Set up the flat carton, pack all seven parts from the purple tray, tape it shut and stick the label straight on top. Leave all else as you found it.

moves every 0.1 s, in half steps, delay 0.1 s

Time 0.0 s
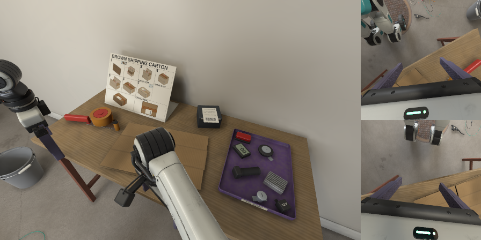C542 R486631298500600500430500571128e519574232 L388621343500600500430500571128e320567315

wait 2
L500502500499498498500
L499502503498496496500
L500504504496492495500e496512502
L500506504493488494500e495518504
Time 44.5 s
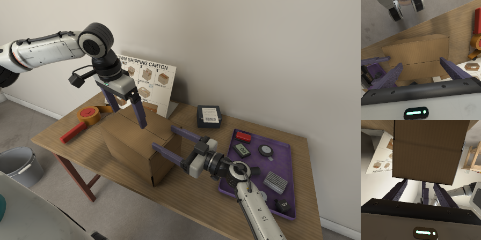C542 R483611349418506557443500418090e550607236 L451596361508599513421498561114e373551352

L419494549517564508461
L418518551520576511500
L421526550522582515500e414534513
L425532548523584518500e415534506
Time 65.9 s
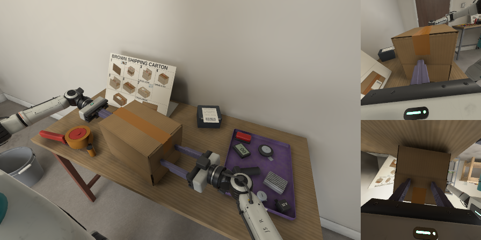C542 R488628344421523557442504419071e550604230 L435631386590524463462500408000e327617352

R485470500533504466500 L514470472
R485476500537504464500 L516474471500506500500
R487482499539504465500 L518480470
R488486499540502467500 L519486470
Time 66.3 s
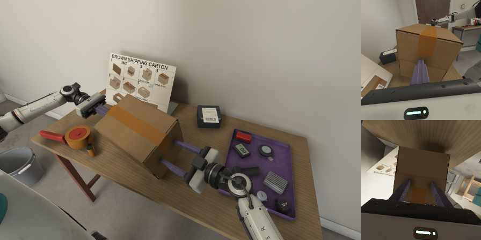C542 R488623342429527565447538425071e549600224 L435625384590524463462501408000e325616352

R488492499541502469500 L519494468498504501500
R488498499542502471500 L519498470
R490502498544502470500 L521502467
R492504497544500472500 L522506466501506502500
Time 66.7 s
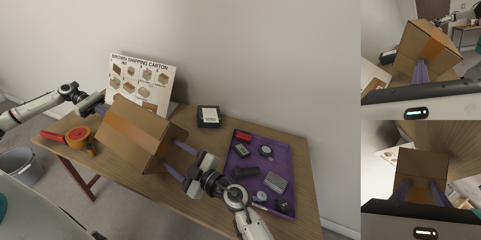C542 R489622340435523573459570442071e548598217 L435624382590525464462500407000e324615351

R492508497545496474500 L525512467
R492512497545494474500 L526516469
R492518497543494474500 L525522467
R492520497543492474500 L525526467498504501500
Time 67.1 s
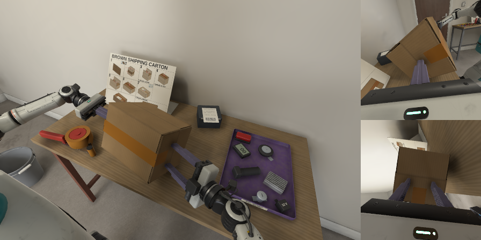C542 R491625338437512577478592467071e547598214 L437627380589526463462501408000e324616351

R493522499545488474500 L527528471
R493520499545488474500 L527526471499506503500
R493510499543486473500 L527518471
R493498499543484473500 L527508471
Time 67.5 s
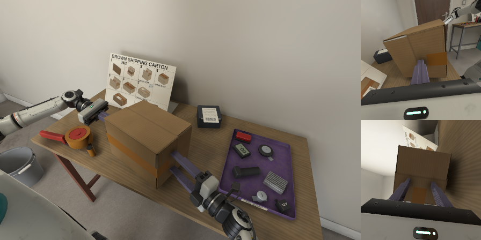C542 R493630336433502574500600497071e547603216 L439632377589527463462500408000e325618351

R494490501542484471500 L527498473500504500500
R494484501540484472500 L528492475
R495482502539484470500 L528490475498504501500
R495484502538484468500 L526494475
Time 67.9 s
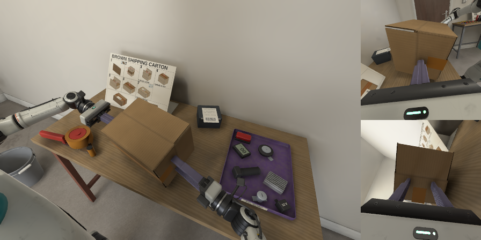C542 R495629334425499566522594526071e547607219 L442631376589528464462501408000e325618351

R495488502537482469500 L526496475499504503500
R495490504536482467500 L527498477
R493494503535484465500 L526502480
R490498502535484465500 L527504482500504500500
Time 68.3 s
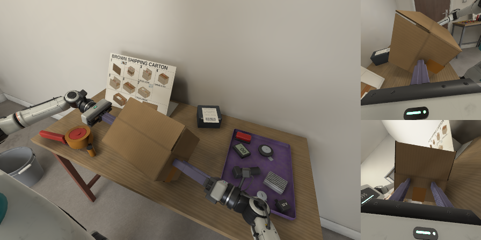C542 R498628334418505557540575552071e548609222 L444630374588529464462500408000e327617352

R490502502534484463500 L527506482
R490506502533484461500 L528510484
R490512502533486461500 L528516484498504501500
R489520505533488461500 L526522484
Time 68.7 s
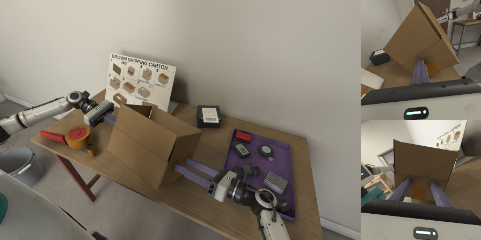C542 R501630333417517553555542572071e548609223 L447633374588530463461501408000e329618353

R489528505533488460500 L524528485
R490534507531492460500 L524534485500502500500e515508504
R488536507527494466500 L522538486
R490536511521496473500 L521540482499504503500
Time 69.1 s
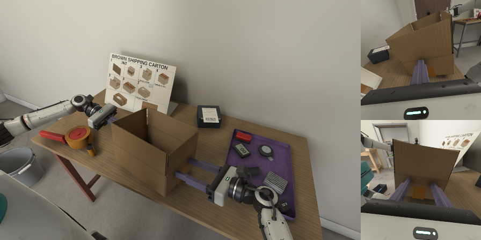C542 R502636333420528554558511581071e548609223 L448638375588530464462501407000e330620353

R488536512511498486500 L519538483
R484530507 L518522481
R480522504 L516514482
hold
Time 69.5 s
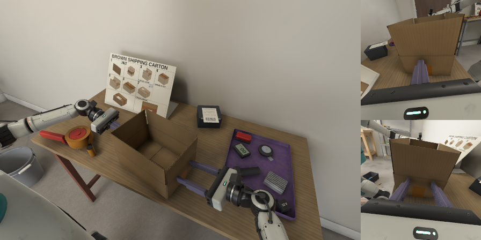C542 R503643334423531555558500581071e548610223 L449645375588531464462500408000e331622352

hold
R483500505
R486498504 L514498483
R501494493 L498496495
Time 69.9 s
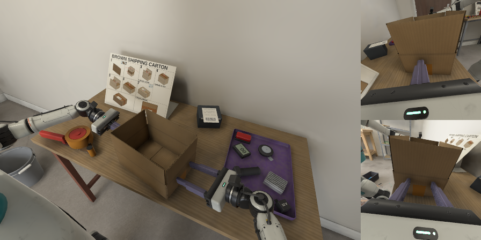C542 R503643334423531555558500581071e548610222 L449645375588532464462500408000e331622352

R522490480500498500512 L479494507
R552488469498500495500 L462492517
R575486461493500490500 L452486510
R593490457485502480500 L451480493
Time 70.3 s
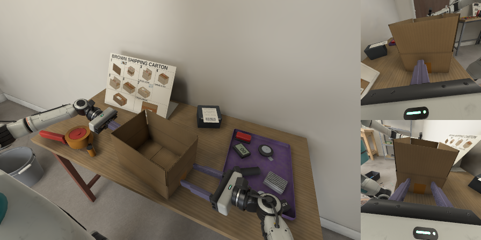C542 R511641329423534555558500582082e548605219 L443643377587531462461500408000e328621351

R607492455476502471500 L453476477
R616494456471502463500 L457474466
R619496457467504460500 L459476461
R619498457467504460500 L463476460
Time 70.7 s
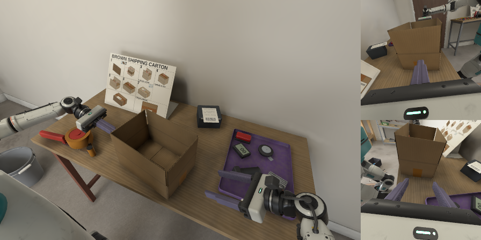C542 R534639319435559547559501580083e548601219 L433638371587531463461500408000e317616345

R619496457467504460500 L464476457
R621496458466506458500 L464474457
R623494457469506459500 L464476457
R621492458474504466500 L467478453
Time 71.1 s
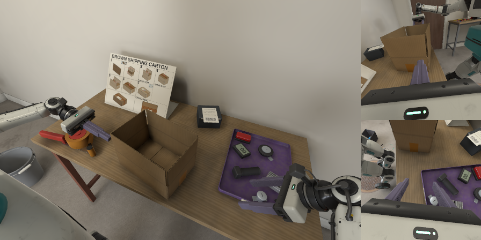C542 R564638308462587530563501577083e550602229 L424632361587531463461500408000e307610338

R610492463479502472500 L470478456
R567496477488502483500 L482486473
R523500492
hold
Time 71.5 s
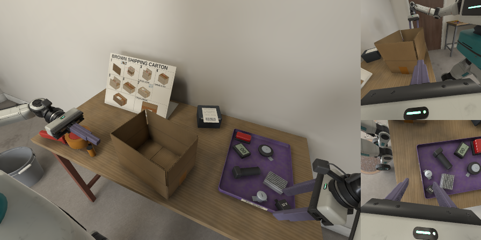C542 R579637303473594522565501576083e551600236 L420629355587531463461500408000e302606333

R501500502 L500500500
hold
B508500499
B523500496
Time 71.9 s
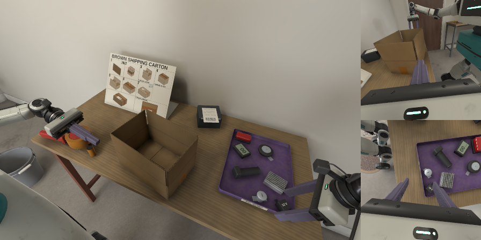C542 R580636304474594522565500576083e551600236 L420629355587531462460500408000e302606335

B538500494
B549500493
B554499492
B553499491
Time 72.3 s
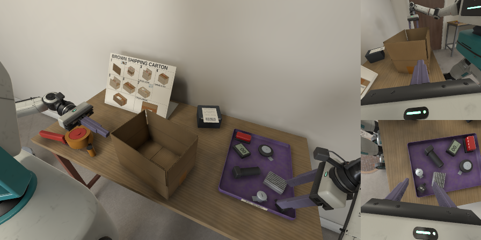C542 R588637316474594523566500575083e559600251 L429629370587531461459500409000e312606355

B546500492
B534500495
B519500497
hold
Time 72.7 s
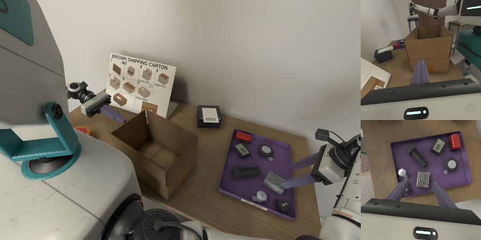C542 R597637330474594523567500574083e566600263 L439629387586531459457499410000e321606371

hold
hold
hold
hold
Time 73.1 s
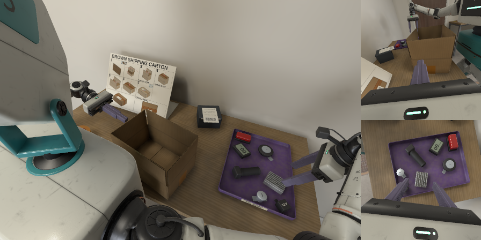C542 R597637329475594523568500574083e565600263 L439629387586531459457500410000e321606371

hold
R489470516489498490500
R479448531477498477500e506470548
R475482533470500465500e504470533
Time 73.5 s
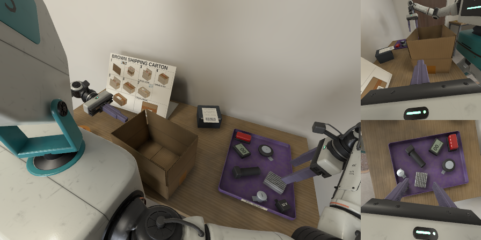C542 R594631333482597515567501574083e566598268 L439629387586531459457500410000e321606371

R480528520469502463500e502486519
R491532508480500478500e500496511
R497512503494500492500
hold
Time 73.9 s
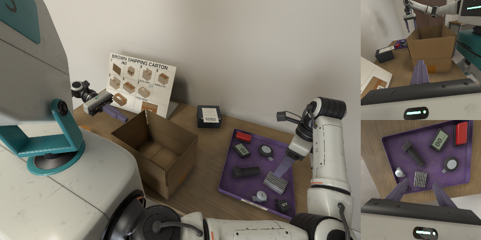C542 R592635336501600500568500574083e566596270 L439629387586531459457500410000e321606371

hold
hold
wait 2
R500502500498500501500
hold
